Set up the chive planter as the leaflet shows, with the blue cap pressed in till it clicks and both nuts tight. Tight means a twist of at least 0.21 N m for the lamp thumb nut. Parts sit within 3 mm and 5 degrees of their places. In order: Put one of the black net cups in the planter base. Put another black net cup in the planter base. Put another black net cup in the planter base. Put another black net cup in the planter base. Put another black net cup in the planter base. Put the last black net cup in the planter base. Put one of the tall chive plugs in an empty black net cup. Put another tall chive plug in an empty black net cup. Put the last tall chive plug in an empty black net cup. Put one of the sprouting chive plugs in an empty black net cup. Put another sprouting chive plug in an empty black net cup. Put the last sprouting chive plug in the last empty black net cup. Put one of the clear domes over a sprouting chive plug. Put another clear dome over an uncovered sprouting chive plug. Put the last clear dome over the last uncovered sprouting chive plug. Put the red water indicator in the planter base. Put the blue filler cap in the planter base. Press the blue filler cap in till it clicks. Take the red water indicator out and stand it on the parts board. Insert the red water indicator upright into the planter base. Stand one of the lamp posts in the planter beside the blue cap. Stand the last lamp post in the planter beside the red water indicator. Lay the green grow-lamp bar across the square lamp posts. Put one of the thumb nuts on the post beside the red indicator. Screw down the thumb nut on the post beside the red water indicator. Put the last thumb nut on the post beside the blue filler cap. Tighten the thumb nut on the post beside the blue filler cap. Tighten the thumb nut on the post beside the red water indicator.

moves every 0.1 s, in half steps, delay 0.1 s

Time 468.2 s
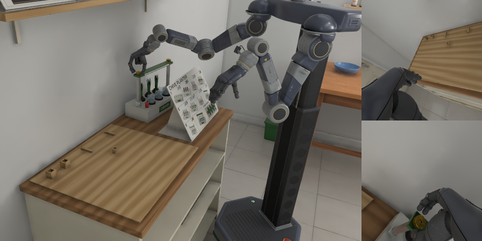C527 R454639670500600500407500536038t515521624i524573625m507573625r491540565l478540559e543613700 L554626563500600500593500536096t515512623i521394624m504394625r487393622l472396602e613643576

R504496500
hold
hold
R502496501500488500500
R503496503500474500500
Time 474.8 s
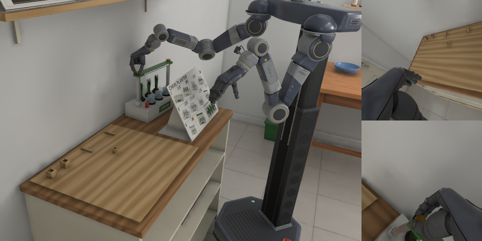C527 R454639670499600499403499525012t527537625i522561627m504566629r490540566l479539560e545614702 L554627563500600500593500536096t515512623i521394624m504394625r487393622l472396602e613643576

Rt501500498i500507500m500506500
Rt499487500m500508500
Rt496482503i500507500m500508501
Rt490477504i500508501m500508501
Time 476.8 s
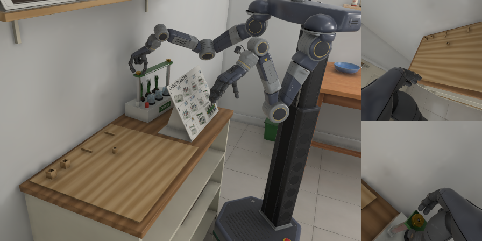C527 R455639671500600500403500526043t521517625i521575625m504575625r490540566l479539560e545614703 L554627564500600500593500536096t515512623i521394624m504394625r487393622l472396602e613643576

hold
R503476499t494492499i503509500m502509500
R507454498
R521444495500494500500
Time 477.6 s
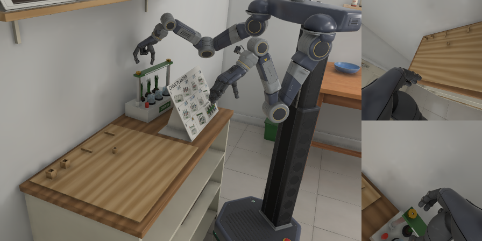C527 R468623668499600500401499515060t515509624i524584625m506584625r490540566l479539560e547613708 L554626563500600500593500536096t515512623i521394624m504394625r487393622l472396602e613643576

R606476480501480498500
R607484478501480498500
R601488480501482498500e527524514
R585494483501484498500e523518513
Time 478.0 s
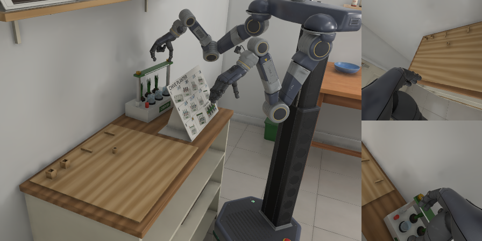C527 R491619664499600500400499501060t515509624i524584625m506584625r490540566l479539560e554619711 L554626563500600500593500536096t515512623i521394624m504394625r487393622l472396602e613643576

R565498486501488498500
R537500493499494497500
hold
R503498499
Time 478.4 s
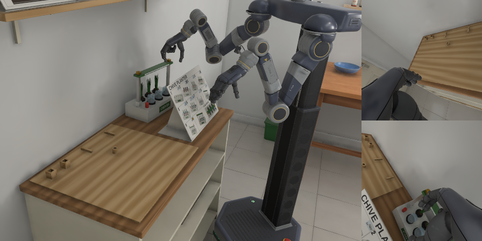C527 R500619663500600500400500495060t515509624i524584625m506584625r490540566l479539560e556622712 L554626563500600500593500536096t515512623i521394624m504394625r487393622l472396602e613643576

hold
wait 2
R503500499
R500500500
hold
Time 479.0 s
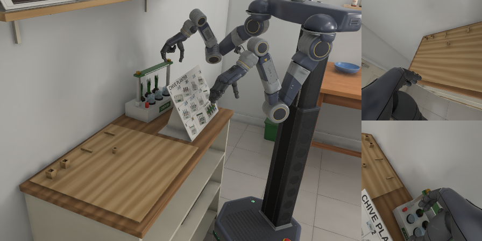C527 R499619663500600500400500495060t515509624i524584625m506584625r490540566l479539560e556622712 L554626563500600500593500536096t515512623i521394624m504394625r487393622l472396602e613643576

hold
hold
hold
hold
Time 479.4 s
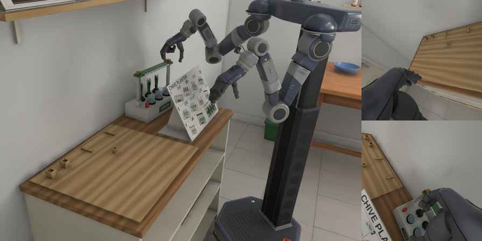C527 R499619663500600500400500495060t515509624i524584625m506584625r490540566l479539560e556621712 L554627563500600500593500536096t515512623i521394624m504394625r487393622l472396602e613643576

hold
hold
hold
hold
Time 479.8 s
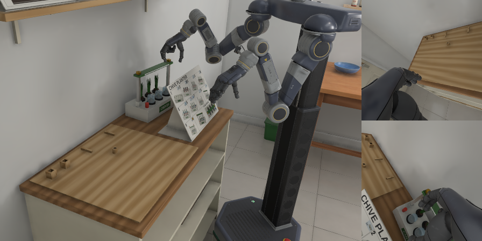C527 R499619663500600500400500495060t515509624i524584625m506584625r490540566l479539560e556621712 L554626563500600500593500536096t515512623i521394624m504394625r487393622l472396602e613643576

hold
hold
hold
hold
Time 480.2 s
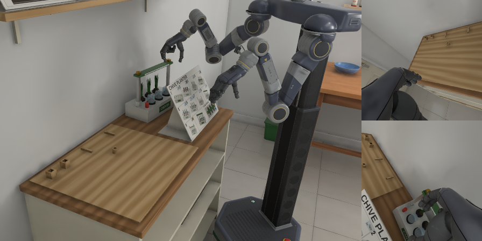C527 R499619663500600500400500495060t515509624i524584625m506584625r490540566l479539560e556621712 L554626563500600500593500536096t515512623i521394624m504394625r487393622l472396602e613643576

done
